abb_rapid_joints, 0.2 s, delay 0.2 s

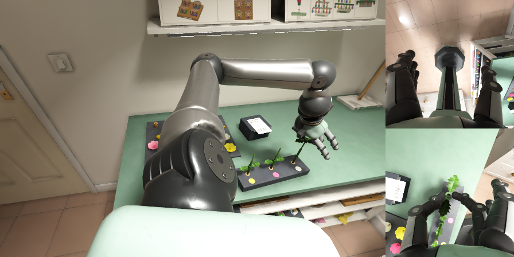R joints -44 93 -140 110 76 -21 -55, -341 -592 183, -40 -30 -86, -63 78 2, 11, tips 0 -17 145, 23 84 142, 0 11 146, -23 84 142. L joints 137 12 -114 98 -71 44 -96, 484 33 334, 0 0 -100, 0 -100 0, 126, tips 0 76 145, 23 -74 147, 0 -74 147, -23 -74 147. Torso joints 669. Base. Head -86 41. Camera 58 -87 644, 5 -75 -65, -100 -7 0
T_ROB_R: MoveAbsJ [-44.5,92.6,-140.4,110.4,76.1,-21.3,-55.0], vmax, fine, tool0;
T_ROB_R: g_MoveTo 10.8;
T_ROB_R: Set_thumb [0.0,-17.2,145.0];
T_ROB_R: Set_index [23.0,84.0,141.8];
T_ROB_R: Set_middle [0.0,11.3,146.1];
T_ROB_R: Set_ring [-23.0,84.0,142.4];
T_ROB_L: MoveAbsJ [137.3,12.5,-114.1,98.5,-70.8,43.7,-96.5], vmax, fine, tool0;
T_ROB_L: g_MoveTo 126.1;
T_ROB_L: Set_thumb [0.0,75.7,144.9];
T_ROB_L: Set_index [23.0,-74.0,146.6];
T_ROB_L: Set_middle [0.0,-74.0,146.6];
T_ROB_L: Set_ring [-23.0,-74.0,146.6];
Set_torso [668.6];
Set_base [0.0,0.0,0.0];
Set_head [-85.8,40.7];

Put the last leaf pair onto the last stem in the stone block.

T_ROB_R: MoveAbsJ [-42.3,92.9,-137.3,110.3,70.8,-22.8,-54.4], vmax, fine, tool0;
T_ROB_R: g_MoveTo 0.0;
T_ROB_R: Set_thumb [0.0,-13.1,143.3];
T_ROB_R: Set_index [23.0,84.1,141.7];
T_ROB_R: Set_middle [0.0,4.2,142.9];
T_ROB_R: Set_ring [-23.0,83.9,142.5];
